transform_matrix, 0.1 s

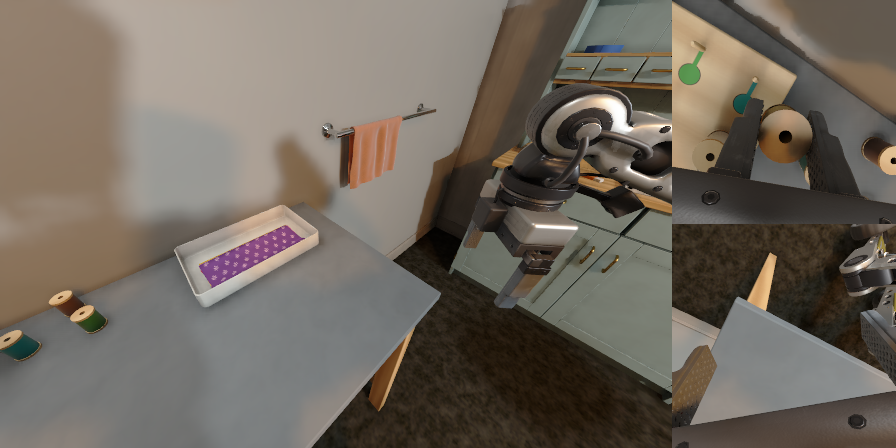R 330 -275 162, 0 0 -100, -97 23 0, 108. L 367 583 115, 21 30 -93, 82 -57 0, 31. Base. Camera 126 -12 422, 79 -11 -60, -14 -99 0
right matrix: -0.225 -0.974 -0.004 0.330 -0.974 0.225 0.000 -0.275 0.001 0.004 -1.000 0.162; gripper: 0.108
left matrix: 0.525 0.825 0.208 0.367 0.768 -0.565 0.302 0.583 0.367 0.001 -0.930 0.115; gripper: 0.031
base: 0.000 0.000 0.000

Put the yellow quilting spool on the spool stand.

right matrix: -0.225 -0.974 -0.004 0.330 -0.974 0.225 -0.001 -0.275 0.001 0.003 -1.000 0.162
left matrix: 0.420 0.892 0.168 0.344 0.827 -0.453 0.335 0.619 0.374 -0.002 -0.927 0.115; gripper: 0.028
